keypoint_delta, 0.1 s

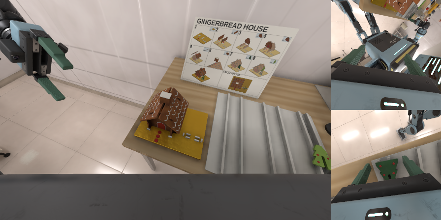R 480 392 -60, -15 94 -29, -89 0 45, 89. L -259 181 217, 65 48 -59, 65 -75 10, 110. Base. Head 0 54. Camera 430, 0 81 59, 100 0 0

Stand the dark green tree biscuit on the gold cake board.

R500513499500501500500501500 L500500500 B500500500
